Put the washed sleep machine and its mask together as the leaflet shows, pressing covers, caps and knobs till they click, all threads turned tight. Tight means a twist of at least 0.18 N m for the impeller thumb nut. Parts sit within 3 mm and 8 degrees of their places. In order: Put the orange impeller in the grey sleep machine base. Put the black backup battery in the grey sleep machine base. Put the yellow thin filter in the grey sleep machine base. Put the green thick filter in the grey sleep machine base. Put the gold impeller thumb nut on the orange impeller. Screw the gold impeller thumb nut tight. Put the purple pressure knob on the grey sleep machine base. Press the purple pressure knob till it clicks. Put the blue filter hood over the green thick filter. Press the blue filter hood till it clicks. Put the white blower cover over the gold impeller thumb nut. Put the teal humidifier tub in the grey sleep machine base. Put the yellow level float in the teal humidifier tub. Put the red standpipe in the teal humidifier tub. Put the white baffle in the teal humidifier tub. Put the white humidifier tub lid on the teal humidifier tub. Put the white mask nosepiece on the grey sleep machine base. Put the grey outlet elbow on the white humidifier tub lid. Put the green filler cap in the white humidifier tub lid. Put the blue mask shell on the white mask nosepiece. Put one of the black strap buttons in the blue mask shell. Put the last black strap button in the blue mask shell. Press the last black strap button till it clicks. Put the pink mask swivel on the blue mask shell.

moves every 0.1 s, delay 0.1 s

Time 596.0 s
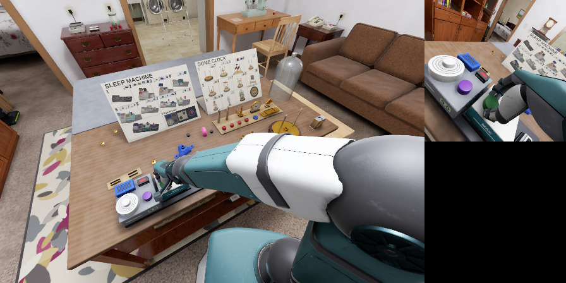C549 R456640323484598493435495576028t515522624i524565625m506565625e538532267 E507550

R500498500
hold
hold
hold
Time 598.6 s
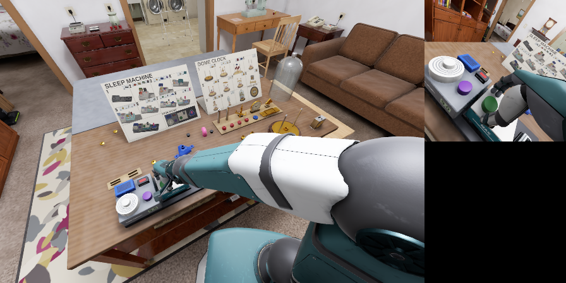C549 R456639323484598493435495576051t515510625i524577625m506577626e539532266 E507550

R500480500
R500484500
R500490500
hold
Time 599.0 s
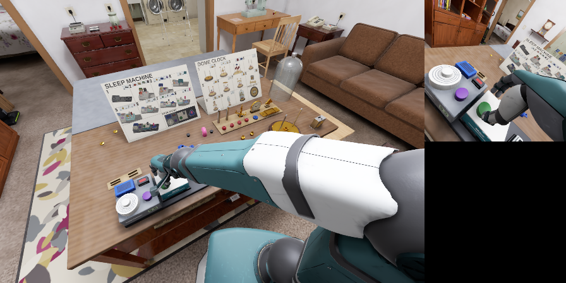C549 R456631323484598493435495576046t515516625i524577625m506577626e543532263 E507550

hold
hold
hold
R500497506t500505500i500495500m500495500
R499494515501501499500
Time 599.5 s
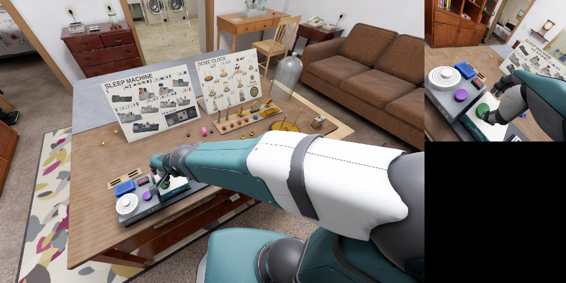C549 R456630323484598493435495576045t515517625i524577625m506577626e544532262 E507550

R499491527501502498500m500495500
R500488537501503497500t500504500i500496500m500495500
R502487545502503496500t500502499i500499500m500499499
R504489551502503496500t500507499i500497500m500497499
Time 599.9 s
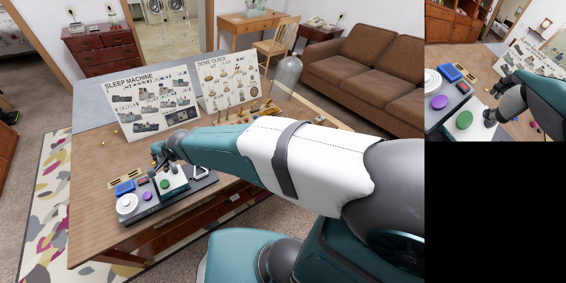C549 R456625336488599495438496578033t515522625i524571625m506570626e541532266 E507550

R507498552502503496500t500502500i500499500
R509508551502503496500t501507499i499497499m500495499
R511518550502503496500t500498500i500501500m500501500
R513525548502503496500t500499501i500500501m500501501
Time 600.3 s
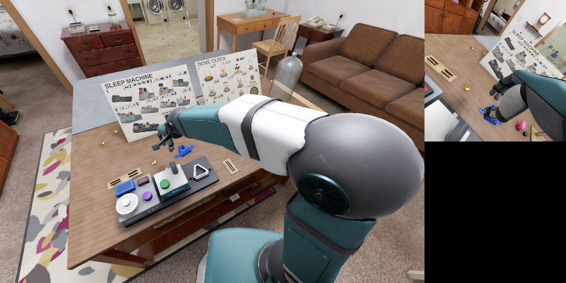C549 R458626357494600498441498581025t516527624i523568625m506567624e533534276 E507550

R514527544502503497500
R514524538502502497500t500499500i500499500
R512518528501502498500
R509512519501501499500
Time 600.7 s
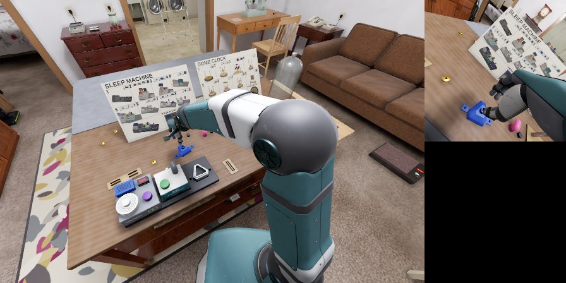C549 R463637375499600499444500583028t515525624i524569626m506569625e527540289 E507550

R505506509
hold
hold
hold
R501500501500500500500
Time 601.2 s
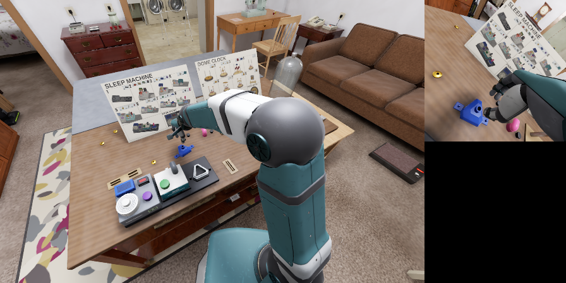C549 R465639378500600500445500583029t515525624i524568625m506569625e526541293 E507550

hold
R500500500
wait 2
R500503500
R500508499
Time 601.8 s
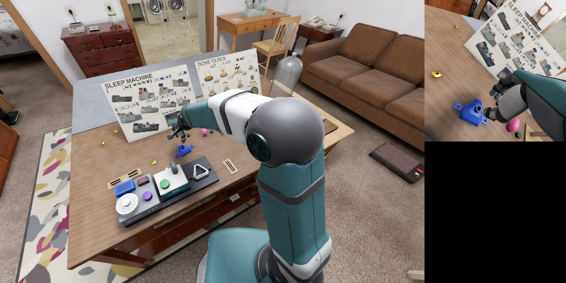C549 R465639378500600500445500583029t515525624i524568625m506569625e526541293 E507550

R500515499
R500519499
R500522499
R500521499
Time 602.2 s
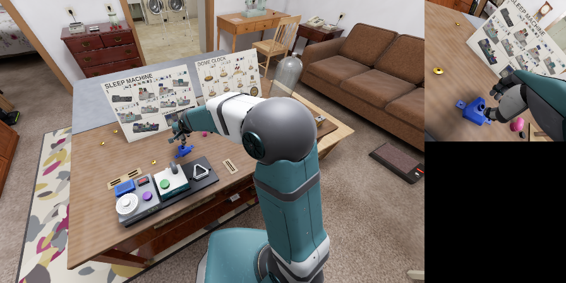C549 R465645378500600500445500583029t515525624i524568625m506569625e524543295 E507550

R500518500
R500513500
R500509500
R500505500
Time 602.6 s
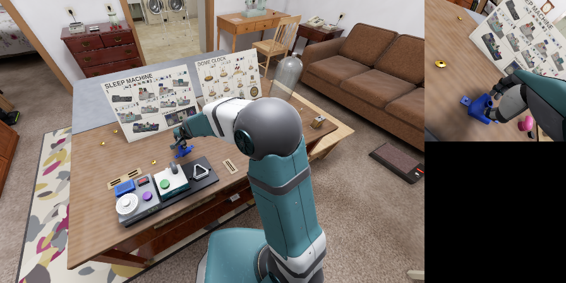C549 R465652378500600500445500583029t515525624i524568625m506569625e522545298 E507550

hold
hold
hold
Rt500504500i500495500m500495500
hold
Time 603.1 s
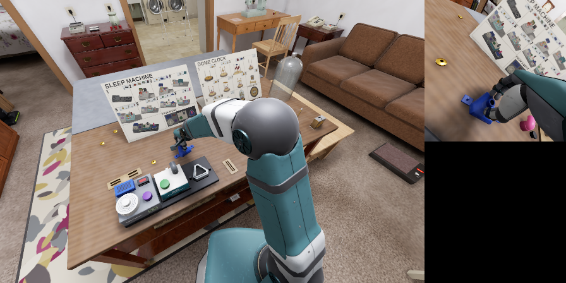C549 R465654378500600500445500583028t515525624i524568625m506568625e522546299 E507550

Ri500495500m500495500
Rt500503500i500495500m500495500
Rt500503500i500495500m500495500
Rt500503500i500495500m500495500
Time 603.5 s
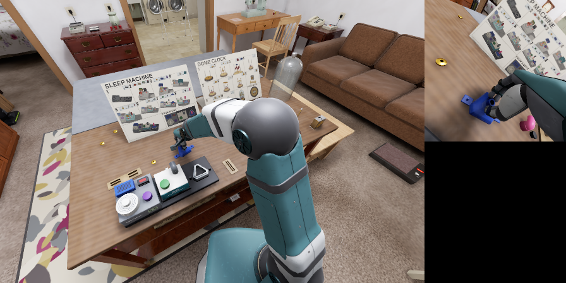C549 R465654378500600500445500583017t515529624i524561625m506562626e522546299 E507550

Rt500504500i500495500m500494500
Rt500504500i500495500m500494500
Rt499500500i500499500m500499499
Rt500505499i499498499m500498498
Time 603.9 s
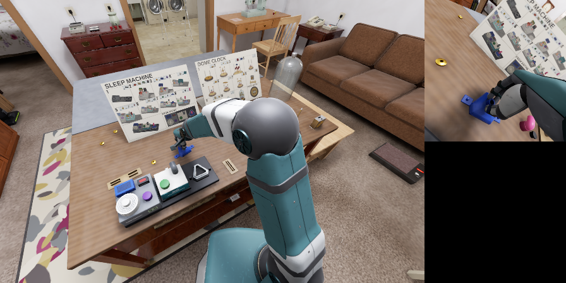C549 R465654378500600500445500583011t515531625i524557626m507557626e522546299 E507550

Rt501510497i499497498m500497497
Rt501513496i499495498m499495498
hold
Ri499494498m499494498
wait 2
R500497500
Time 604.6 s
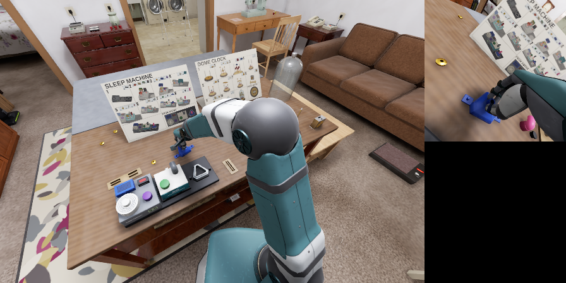C549 R465654378500600500445500583009t515533624i524557625m506556625e522546299 E507550

R501493500
R506488502500501500500
R514483506500503500500
R527481511500506500500
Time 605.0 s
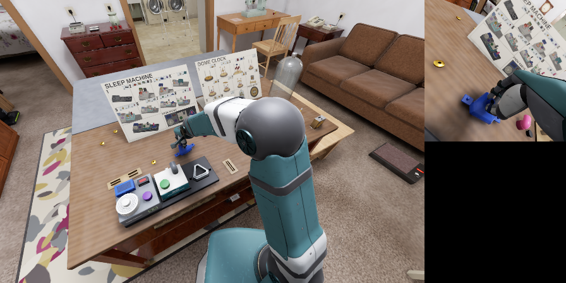C549 R467650379500600500446500584009t515533624i524557625m506557625e523545298 E507550

R539480515500508500500
R549481517500510500500
R554483517500511500500
R557484515500512500500
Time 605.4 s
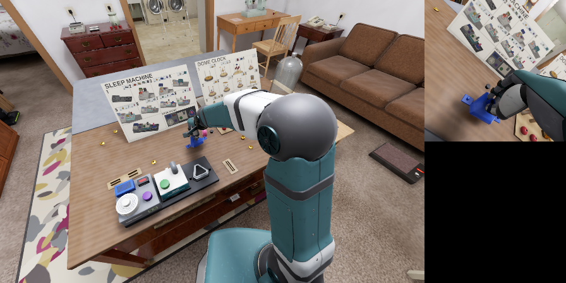C549 R484642385500600500457499590009t515533624i524557625m506557625e530541294 E507550

R558484513500512499500
R559483510500511499500
R559483508500512499500
R559484505500512500500
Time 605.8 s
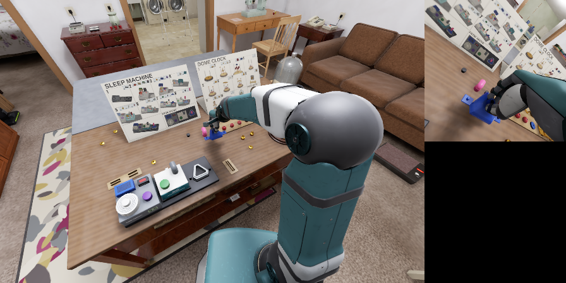C549 R507635389500600500473500596008t515533624i524557625m506557625e538538290 E507550

R559484503500512499500
R559483500500512499500
R558483497499512499500
R557484495500512499500
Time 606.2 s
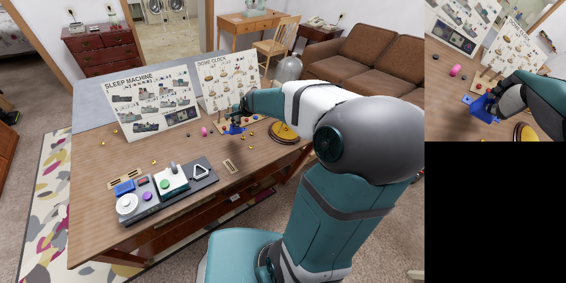C549 R531628390499600500491500600008t515533624i524557625m506557625e545535284 E507550

R557484492500512499500
R556484489500512499500
R554484488500511499500
R550485487500511499500
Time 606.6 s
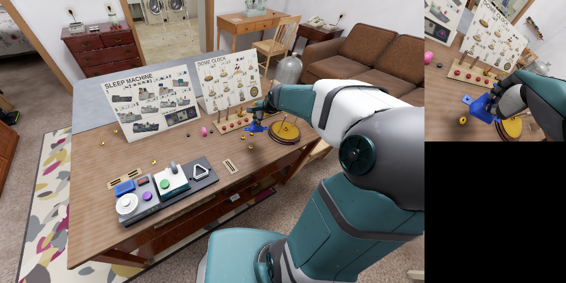C549 R554621386499600500509500600008t515533624i524557625m506557625e549533277 E507550

R544486486499510500500
R534490489499507499500
R523494493500504499500
R513497496500502499500
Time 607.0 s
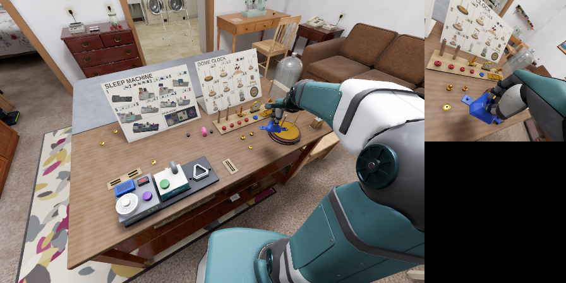C549 R569616381500600500521500598008t515533624i524557625m506557625e550532272 E507550

hold
hold
hold
B499500501
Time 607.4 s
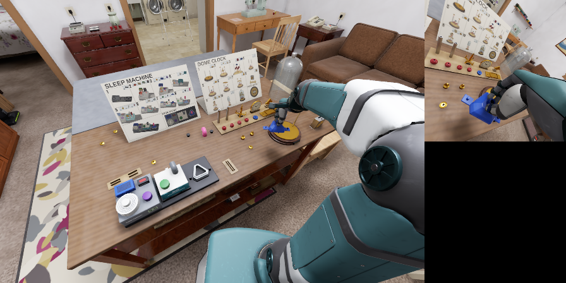C549 R571616381500600500522500598008t515533624i524557625m506557625e550532271 E507550

B492500509
B479500523
R499498498 B465499538
R498498498 B453498551
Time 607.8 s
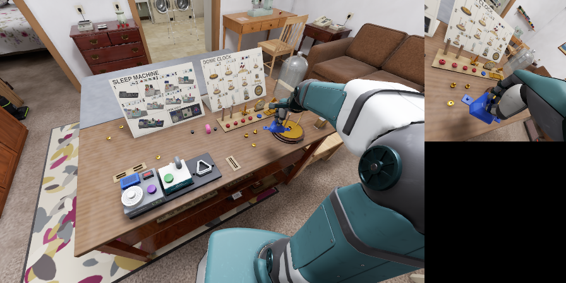C549 R571616380500600500522500598008t515533624i524557625m506557625e551532272 E507550

B445497560
Rt499510497i498493498m501494498 B442497563
B443497562
B448497556
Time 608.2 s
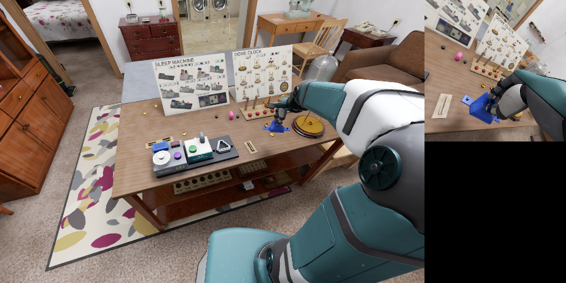C549 R571615381500600500522500598009t515533624i524556625m506557626e551532274 E507550

B457498546
B470499531
B485499516
R501501502t502511497i499494498m499494497 B502500510
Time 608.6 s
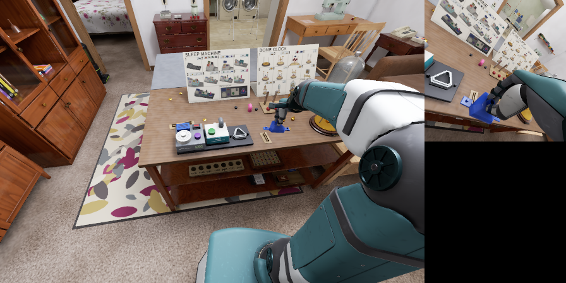C549 R571615381500600500522500598009t514532624i523556625m507557626e551532272 E507550

B519500519
R500501502 B535501536
B547502550
R499500501 B552502556
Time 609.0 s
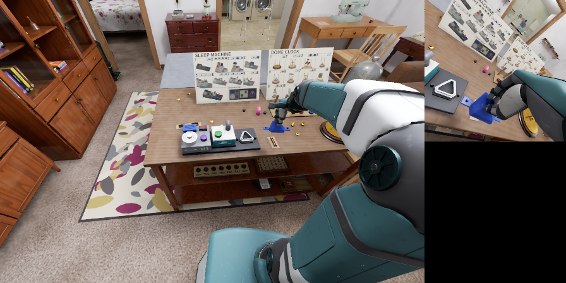C549 R571615381500600500522500598009t515532624i524556625m507557626e550532269 E507550

B552502555
B545502549
B533501536
B517500517
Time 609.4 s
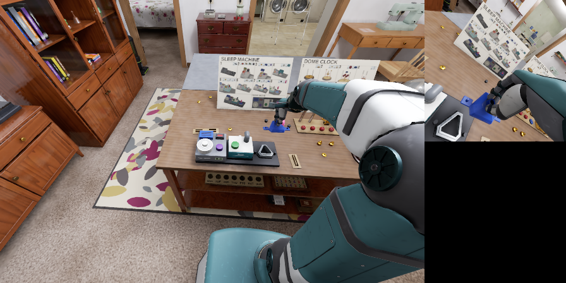C549 R571616380500600500522500598009t515532624i524556626m507557626e550532268 E507550

R501499498
hold
hold
hold
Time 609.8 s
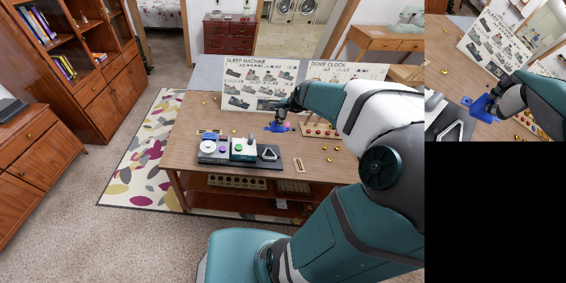C549 R571615381500600500522500598009t515532624i524556626m507556626e550532271 E507550

hold
hold
hold
R499505494
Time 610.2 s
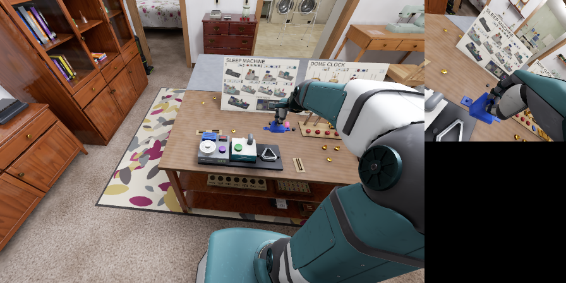C549 R571616381500600500522500598009t515532624i524556626m507556626e550532271 E507550

R497511488
R496522481
R495532477500501501500
R495539477
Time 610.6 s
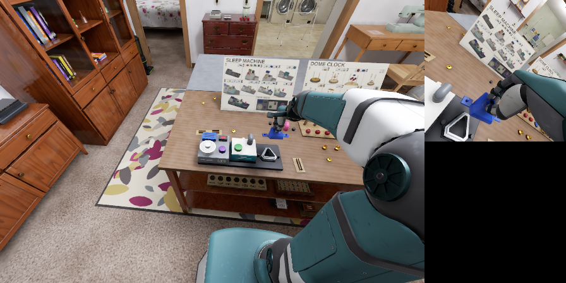C549 R570623375500600500522500598009t515532624i524556626m507556626e550532268 E507550

R496540480
R497532486
R498521491t503511497
R499510495
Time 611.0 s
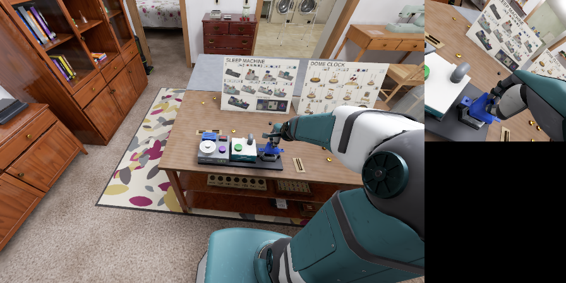C549 R568638367500600500523500597009t515532624i524556626m507556626e550532269 E507550

hold
R500500500
hold
hold
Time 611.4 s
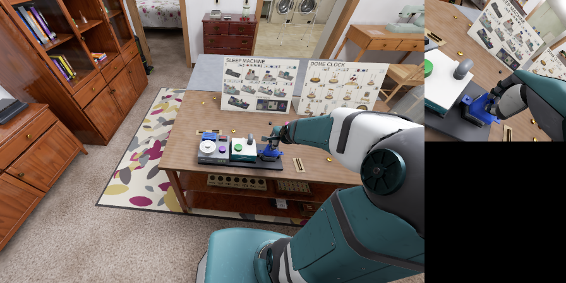C549 R568639367500600500523500597009t516532624i524556626m506556625e550532270 E507550

hold
Rt500512497
hold
hold
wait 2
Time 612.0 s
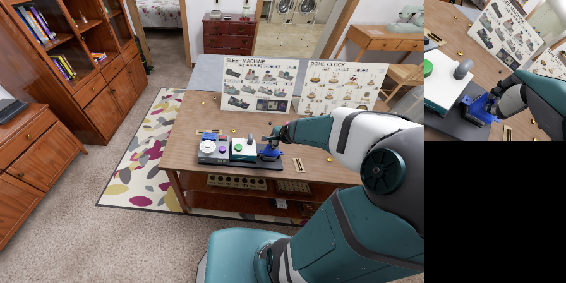C549 R568639367500600500523500597009t516532624i524556626m506556625e550532270 E507550

R500502500
R500505501499499500500
R500509502498498499500
R499510502
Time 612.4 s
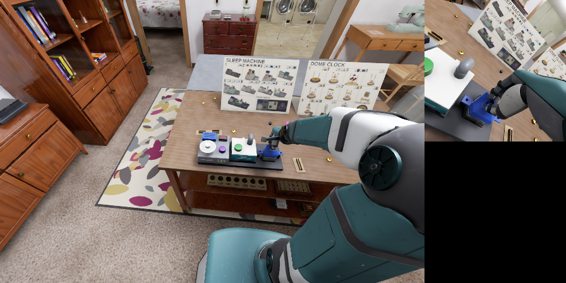C549 R568641367500600499522501598009t516532624i524556626m506556625e550532271 E507550

R499509501499499500500
R500507500
R500505500
R500503500
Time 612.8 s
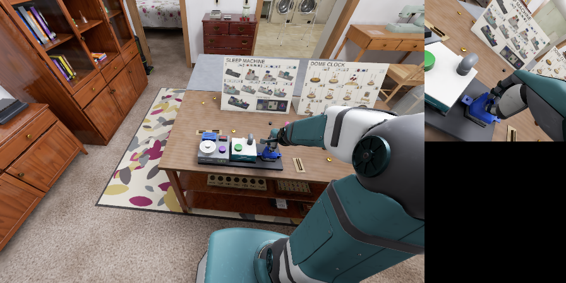C549 R568644367500600498521502598009t516532624i524556626m506556625e551533275 E507550

R500502500
hold
hold
R500503499
hold
R500504499
hold
R500505499
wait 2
Rt501519493i498492497m499493497
R500507499t502526490i498488495m499490495
R500509499t502526489
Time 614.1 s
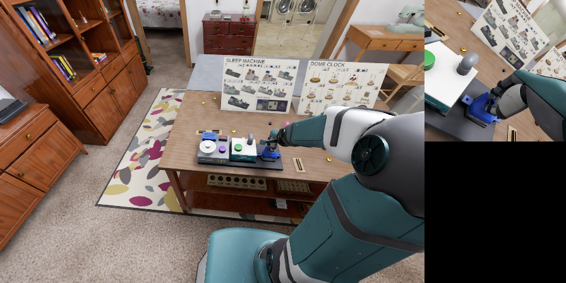C549 R568645367500600499521501598009t516532624i523556625m506556625e551533275 E507550

R500511499t502527489i497487495m500489495
R500513499i497488495m499488494
R500514499
R500515498
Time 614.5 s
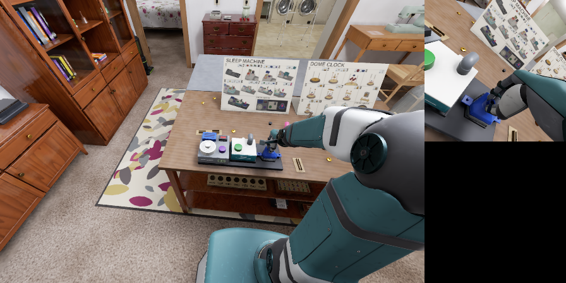C549 R568645368501600499521500598008t515532624i523554625m506555625e551533276 E507550

R500516498
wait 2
R500515498
R500513498
R500511498
R500508497
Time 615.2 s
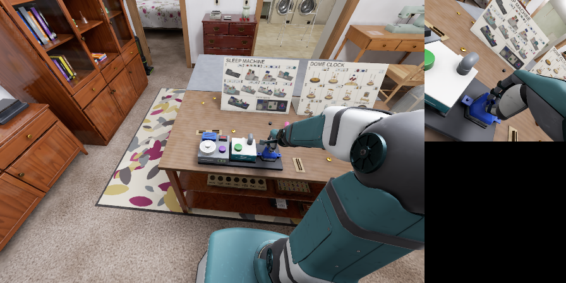C549 R568645368500600499521501598007t515531624i523554624m505553624e551533276 E507550

R500505497
R500502497
R500501498
R500500499t503526490m501488494
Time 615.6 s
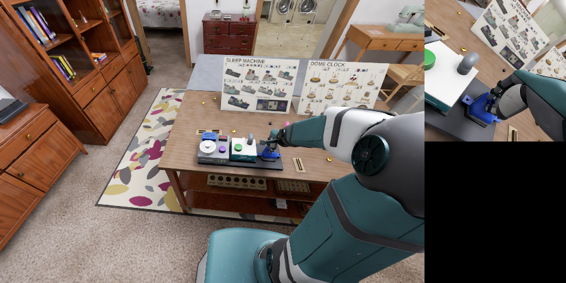C549 R568645367500600498521501598007t515533624i524554625m504554625e551533275 E507550

R500500499
hold
hold
hold
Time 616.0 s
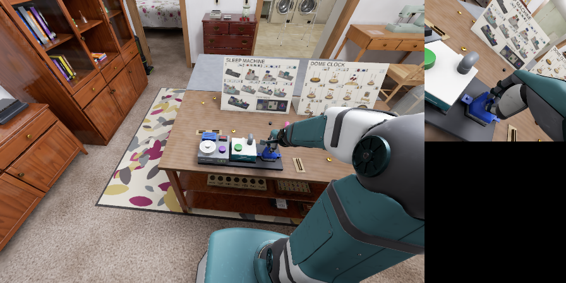C549 R568645367501600498521502598007t517533624i524556625m507555625e551533275 E507550

R499499500
R499498501
R499497501
R499497501
hold
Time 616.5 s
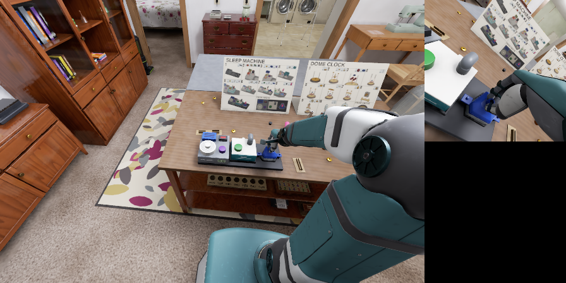C549 R568644367501600498521502598007t517533624i525556625m507555625e551533274 E507550

Rt501525490i496486494m498487492
hold
hold
hold
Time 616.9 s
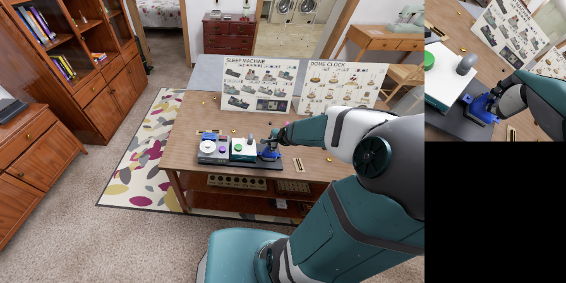C549 R568644367501600498521502598006t516533624i523556625m504554625e551533274 E507550

hold
R500499500
R500500500
R500502500
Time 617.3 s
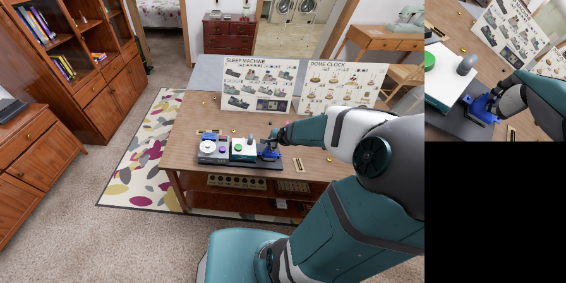C549 R568644367500600498521502598006t515534624i523556625m503554624e551533274 E507550

R500504500
R500504500
R500503500
R501503500
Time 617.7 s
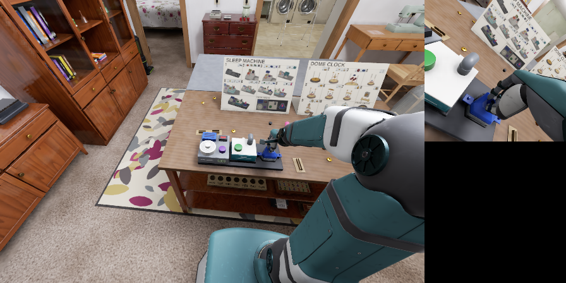C549 R568645367500600498521502598006t515533624i523555625m503553624e551533275 E507550

Rt501524491m502489494
hold
hold
Rt501517495i499491497m501492497
